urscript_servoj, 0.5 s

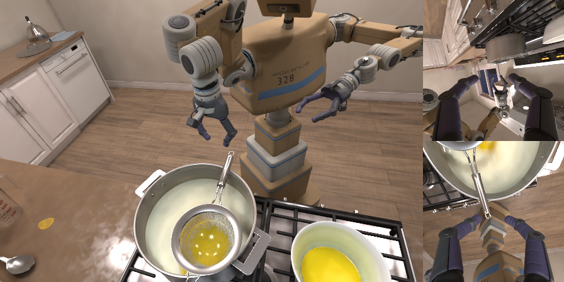R joints 157 8 120 79 70 73 -20, 319 -498 1195, -4 3 -100, -87 -50 1, 42, tips 0 -29 146, 0 29 147. L joints 94 12 -86 104 -22 0 -6, 334 -179 1136, -1 -95 -31, 98 -7 16, 56, tips 0 36 146, 0 -36 146. Torso joints 488. Camera 751 -678 1631, -68 26 -69, 47 87 -13
servoj([2.7466, 0.1391, 2.0961, 1.3868, 1.2278, 1.2715, -0.3495]) # right
rq_move(171) # right
set_thumb([0.000, -0.029, 0.146]) # right
set_index([0.000, 0.029, 0.147]) # right
servoj([1.6379, 0.2078, -1.5000, 1.8196, -0.3792, -0.0068, -0.1060]) # left
rq_move(143) # left
set_thumb([0.000, 0.036, 0.146]) # left
set_index([0.000, -0.036, 0.146]) # left
set_torso([0.488])

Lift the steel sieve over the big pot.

servoj([2.6947, 0.1787, 2.1833, 1.3053, 1.2212, 1.2782, -0.5237]) # right
rq_move(170) # right
set_thumb([0.000, -0.030, 0.146]) # right
set_index([0.000, 0.029, 0.146]) # right
servoj([1.4935, 0.1718, -1.4792, 1.8811, -0.2486, -0.2756, -0.0622]) # left
rq_move(142) # left
